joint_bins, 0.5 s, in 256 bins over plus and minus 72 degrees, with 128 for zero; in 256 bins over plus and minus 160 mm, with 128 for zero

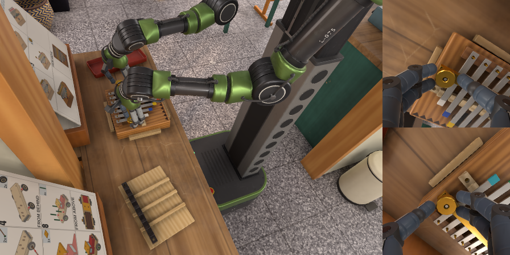R joints -12 4 88 -31 -66 -126, 536 -180 86, -1 1 -100, -81 59 1, 28, tips 0 -24 146, 12 22 147, -12 20 147. L joints -20 11 79 31 -64 126, 536 7 86, -1 1 -100, 41 -91 -1, 28, tips 0 23 145, 12 -21 147, -12 -22 147. Torso joints 814. Base. Camera 618 556 808, -30 -51 -81, -92 36 12

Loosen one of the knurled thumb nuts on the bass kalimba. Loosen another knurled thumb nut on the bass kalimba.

127 144 108 124 78 199 71 128 128 128 128 129 127 128 130 128 129 145 103 132 80 55 69 128 128 129 128 127 128 128 128 128 128 128 128 128
